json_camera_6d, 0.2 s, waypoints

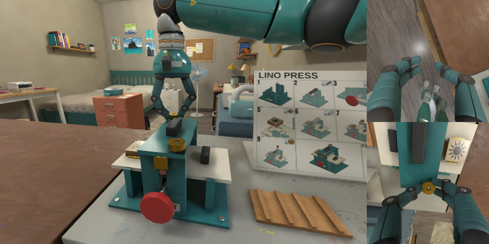R -25 -26 405, 1 95 31, -100 0 3, 19, tips 0 -19 145, 12 16 146, -12 18 147. L -402 36 51, -34 78 52, 58 -26 77, 27, tips 0 22 146, 12 -21 147, -12 -21 147. Base. Head -31 19. Camera 269, 0 -95 -32
{"right": {"position": [-0.025, -0.026, 0.405], "rotation": [-0.028, 0.314, -0.949, -1.000, 0.000, 0.030], "gripper": 0.019, "thumb": [0.000, -0.019, 0.145], "index": [0.012, 0.016, 0.146], "middle": [-0.012, 0.018, 0.147]}, "left": {"position": [-0.402, 0.036, 0.051], "rotation": [-0.743, -0.563, 0.362, 0.576, -0.265, 0.773], "gripper": 0.027, "thumb": [0.000, 0.022, 0.146], "index": [0.012, -0.021, 0.147], "middle": [-0.012, -0.021, 0.147]}, "base": [0.000, 0.000, 0.000], "head": [-0.534, 0.326]}

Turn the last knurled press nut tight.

{"right": {"position": [-0.026, -0.029, 0.404], "rotation": [0.037, 0.322, -0.946, -0.999, 0.021, -0.033], "gripper": 0.020, "thumb": [0.000, -0.021, 0.145], "index": [0.012, 0.018, 0.146], "middle": [-0.012, 0.020, 0.147]}, "left": {"position": [-0.403, 0.036, 0.051], "rotation": [-0.744, -0.562, 0.362, 0.576, -0.265, 0.773], "gripper": 0.026, "thumb": [0.000, 0.022, 0.145], "index": [0.012, -0.022, 0.147], "middle": [-0.012, -0.021, 0.146]}, "base": [0.000, 0.000, 0.000], "head": [-0.532, 0.326]}
